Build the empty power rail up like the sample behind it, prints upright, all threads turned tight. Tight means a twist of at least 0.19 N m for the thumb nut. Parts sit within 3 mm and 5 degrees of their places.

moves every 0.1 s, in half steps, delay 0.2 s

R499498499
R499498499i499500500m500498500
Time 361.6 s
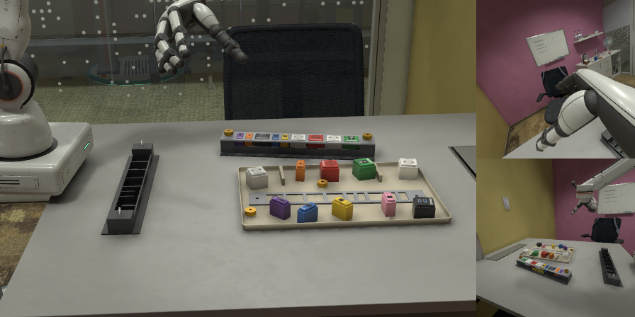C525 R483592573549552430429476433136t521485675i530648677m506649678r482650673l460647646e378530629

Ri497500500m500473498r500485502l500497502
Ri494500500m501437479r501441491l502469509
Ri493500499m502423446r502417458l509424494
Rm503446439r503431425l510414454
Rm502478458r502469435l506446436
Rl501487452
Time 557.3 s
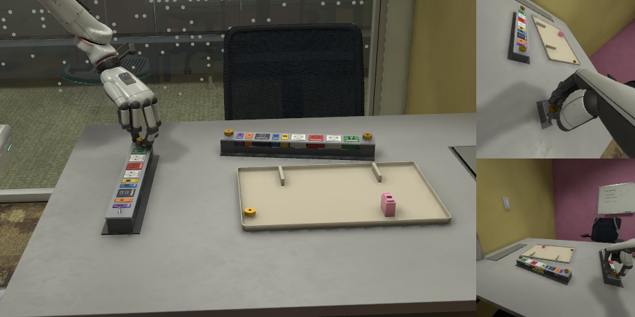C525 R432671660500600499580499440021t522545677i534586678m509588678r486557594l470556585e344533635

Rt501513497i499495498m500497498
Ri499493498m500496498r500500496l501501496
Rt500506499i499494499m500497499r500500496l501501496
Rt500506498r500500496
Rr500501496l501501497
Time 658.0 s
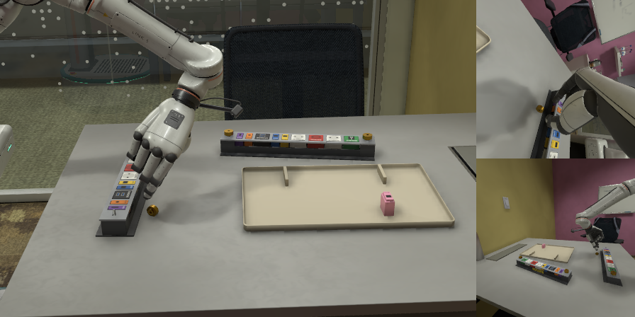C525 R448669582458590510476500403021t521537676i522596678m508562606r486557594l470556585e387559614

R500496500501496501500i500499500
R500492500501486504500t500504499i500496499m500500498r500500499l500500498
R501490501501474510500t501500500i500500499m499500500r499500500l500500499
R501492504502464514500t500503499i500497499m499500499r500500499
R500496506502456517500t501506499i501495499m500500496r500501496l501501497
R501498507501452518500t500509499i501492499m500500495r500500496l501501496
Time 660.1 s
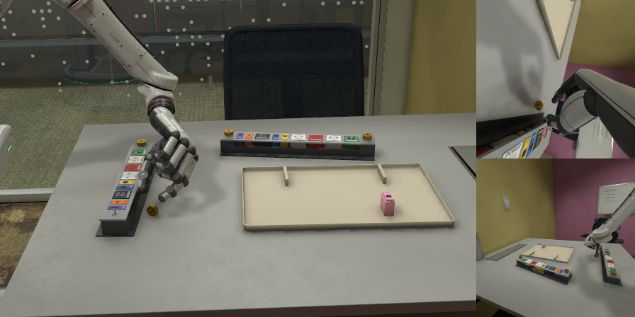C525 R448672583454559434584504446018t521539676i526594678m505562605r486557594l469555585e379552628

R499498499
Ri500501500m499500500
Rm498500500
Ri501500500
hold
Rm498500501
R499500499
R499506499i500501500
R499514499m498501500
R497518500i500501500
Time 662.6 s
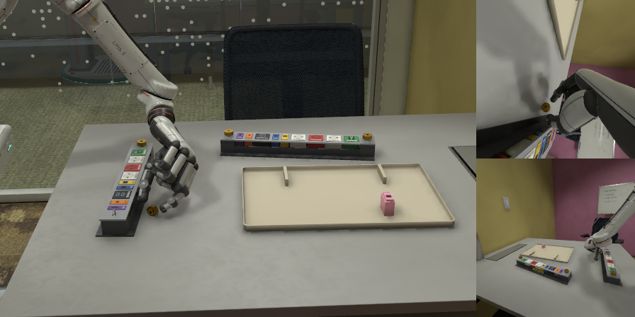C525 R448678583454559434584504446018t521539676i530595678m501561605r485557594l469555585e382555629

R499464499t500494501i501505500
R499468499t501488501i501511500
R499472499t500485500i500514500r499500499
R499482499i499510500
hold
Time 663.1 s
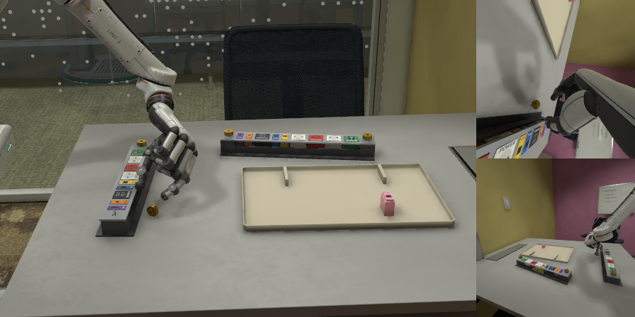C525 R448669583454560434584504446030t521531677i532603678m501561605r485557594l469555585e378550628

R497500500r499500500
hold
Ri499500500
hold
Rt500497500i499502500
Rt501492500i499508500
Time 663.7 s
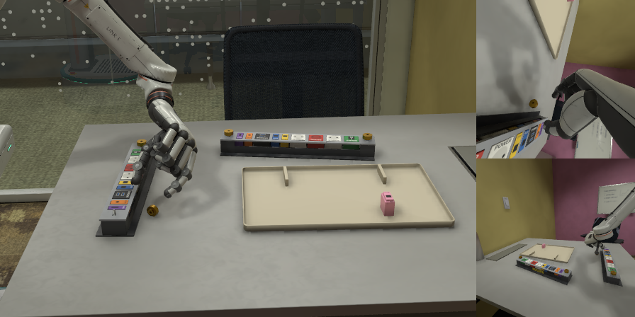C525 R448667583454559434584504446042t521523676i530610678m501562605r483557594l469555585e377549628

Rt500487500i498513499
Rt500483500i498517499
Rt500482500i502517500
Rt500482500i497517500
Rt500485500i496516499
Rt500487499i495513498
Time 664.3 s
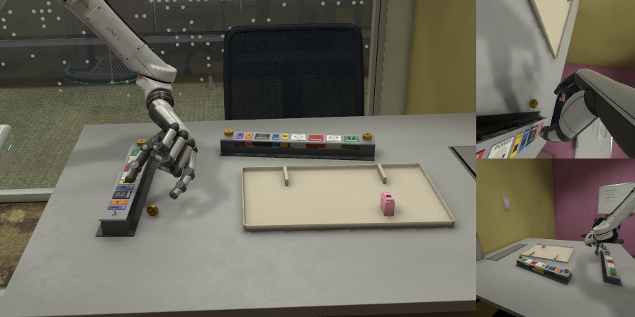C525 R448667583454559434584504446071t521504677i529630678m501562605r483557594l469555585e377549628

Ri499507499
Ri498502499
hold
hold
Ri499501500
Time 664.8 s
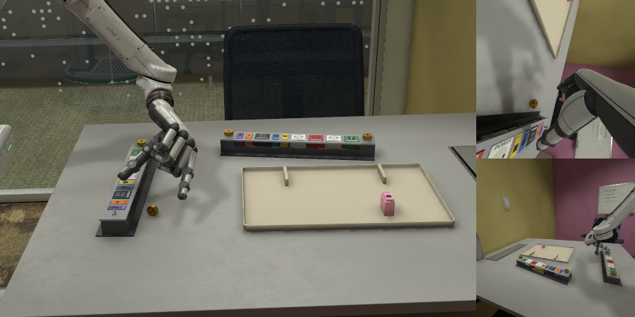C525 R448667583454559434584504446099t521485675i525649676m501562605r483557594l469555585e377549628

hold
hold
Ri499499500
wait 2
Ri499500500
hold
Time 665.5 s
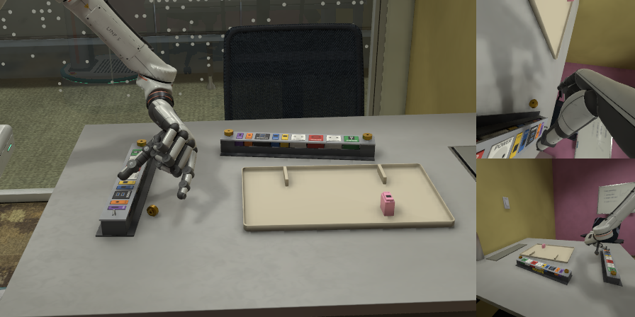C525 R448667583454559434584504446100t521485675i523649676m501562605r483557594l469555585e377549628

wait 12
Rm498500501r499500500
Rm498500503
Ri503499501m498503522r500495513l501500502
Rm499528555r500508548l503499531
Ri506499501m501568566r498557575l498528563
Rm496577548r493583561l489577560
Rm495551516r498577526l489589526
Rm499525501r502543501l495555498
Rm501515500r502518497l501521492
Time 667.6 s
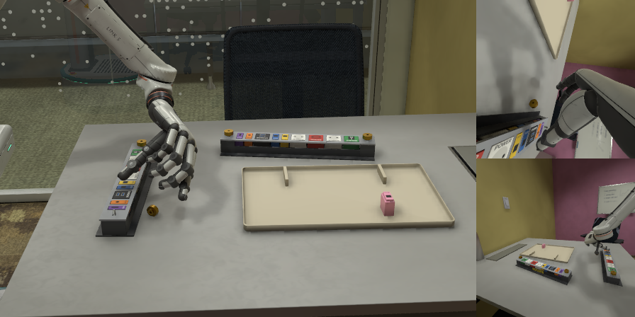C525 R448667583454559434584504446129t521485675i529649677m501621676r477605672l466585651e377549628

Rm502510500l501508496
Rm503504500r502503499
Rm502499500r501501500
Ri498500500m502476498r501488502l500499501
Ri495499500m502439481r500454495l502472509
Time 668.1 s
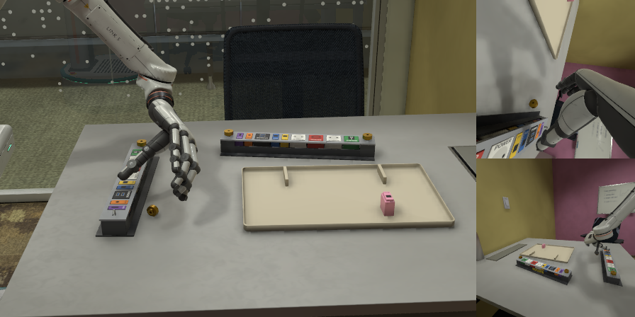C525 R448667583454559434584504446136t521484675i530649677m502649678r481649672l461646647e377549628

Ri493499500m503422447r502416462l507428496
Ri494499500m504446437r504425426l510414458
Ri497500500m502476457r501460435l506446432
Rm500495485r501493465l502484449
Rm501498491r501500494l500501477
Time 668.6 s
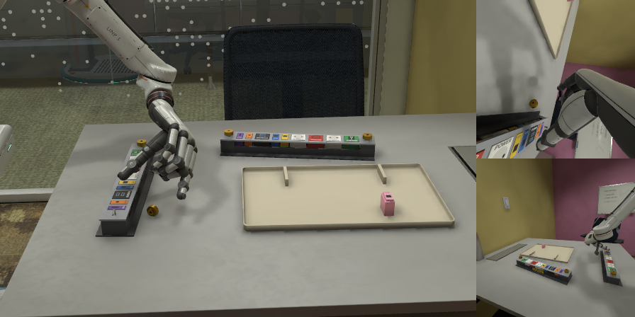C525 R448667583454559434584504445102t521484675i523648677m507567628r484564633l468571640e377549628

Rr501500497l502499496
Rr501500497l501500497
Rt500506502i499493502r500501495l500501497
Rt500511502i499487502
Rt500512501i500484501
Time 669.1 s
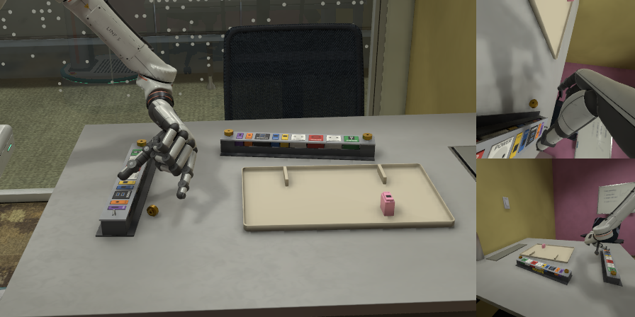C525 R448667583454559434584504446099t521484675i522648676m509562606r486556597l470554587e377549628

Rt500511500i500489500
Rt500509499i500491499
Rt500510500i500489500
Rt500511500i500488500
Rt500512500i500487500
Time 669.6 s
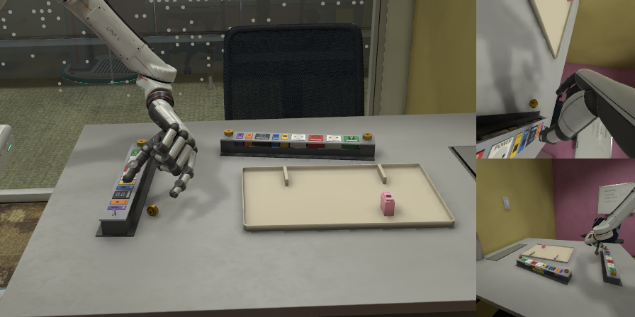C525 R448667583454559434584504446073t521501677i521629678m509562606r486557594l469555584e377549628

Rt500510500i500488500
Rt500510500i500488500
Rt500510500i500488500
Rt500510500i500488500
Rt500510500i500489500
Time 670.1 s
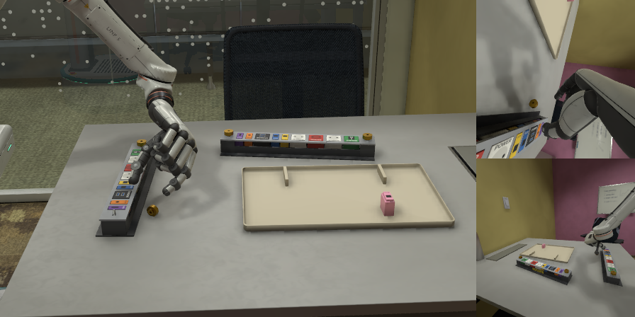C525 R448667583454559434584504446046t521518677i521609678m509562606r486557594l469555584e377549628

Rt500510500i500495500
Rt500511500i500496500
Rt500502499i500496499
Rt500501500i500498500
Rt500503500
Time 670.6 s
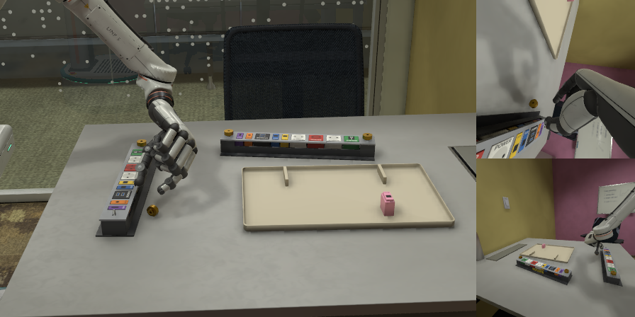C525 R448667583454559434584504446024t522534677i522596678m509562606r486557594l469555584e377549628

Rt500507499i500495499m500500499r500500499l501500499
Rt500501500i499500500m500501500r500500501l501500500
Rt500501500m500500501r500500501
Rm500500501l500500501
R499500499
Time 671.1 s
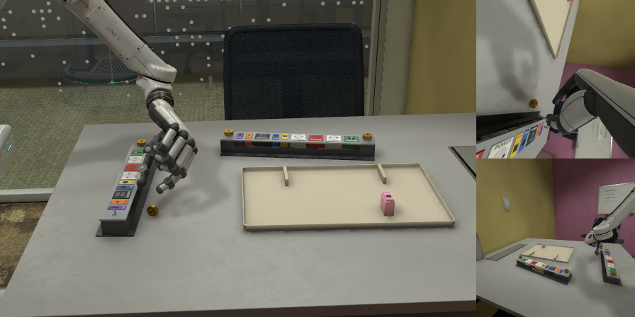C525 R448667583454559434584504446019t521538676i521594678m509562605r486557594l470555584e377549628

Rr500500499
R499500499
R499500499
Ri501500500
R497502500m499500500
hold
R499502499
hold
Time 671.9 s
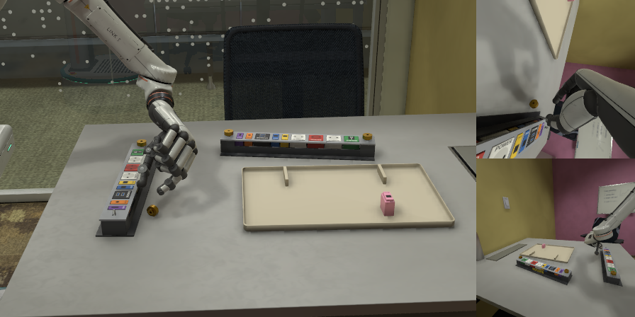C525 R448668583454559434584504446018t522539676i522594678m509562606r486557594l470555585e377550628

R499502499
R499502501
R499502501
R499502499
hold
